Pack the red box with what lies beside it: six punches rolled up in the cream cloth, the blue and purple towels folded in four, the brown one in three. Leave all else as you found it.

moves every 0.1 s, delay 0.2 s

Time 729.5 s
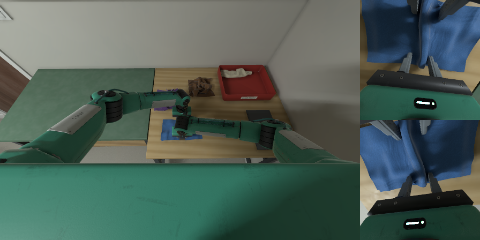C560 R502703337500599514600500501033e588623306 L503703363500599486400500499034e434604324 E500560

L499502499
R501503499500500500492 L499502499499500501491
hold
L499503498500500500500
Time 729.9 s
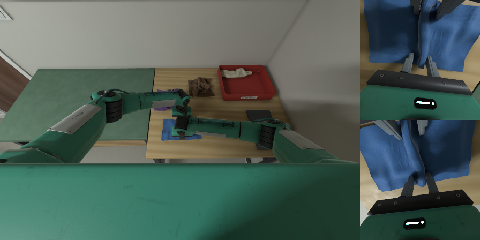C560 R502703337499599514600500501029e588623306 L503703363500599486400500499025e434604324 E500560

hold
R501502499500501499490 L499502498500500500492
R501503499500501499490
R500503499500500500500
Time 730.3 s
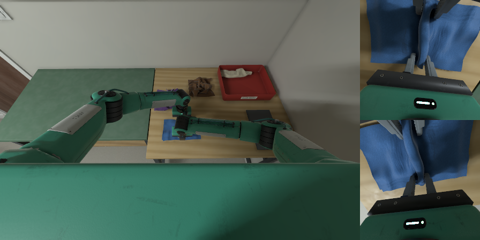C560 R502703337499599514600500501025e589623306 L503703363500599486400500499025e434604324 E500560

L499503498
R501503499500500500494 L500503498500500500491
hold
R501503499500500500497
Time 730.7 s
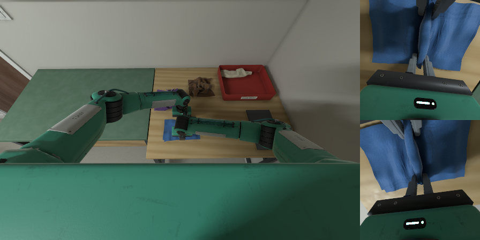C560 R502703337500599514600500501014e588623306 L503703363500599486400500499011e434604324 E500560

hold
L499502499500500500495
hold
hold
